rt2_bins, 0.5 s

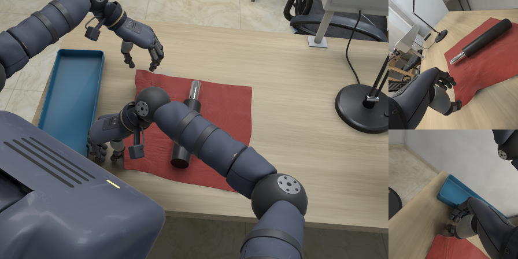R 378 236 15, -1 2 -100, -46 89 2, 11, tips 16 34 124, 21 60 126, 4 60 126, -13 61 122, -27 63 110. L 636 321 62, 1 -3 -100, -45 89 -3, 40, tips 15 -19 124, 21 -74 125, 4 -74 126, -12 -75 122, -28 -76 110. Camera 30 -152 821, 53 26 -81, 52 -85 7

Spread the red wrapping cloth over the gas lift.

0 130 125 144 128 128 128 201 127 121 128 128 134 128 128 134 128 128 133 128 128 134 128 128 128 128 128 128 128 150 128 128 128 128 128 128 128 128 128 128 128 128 128 128 128
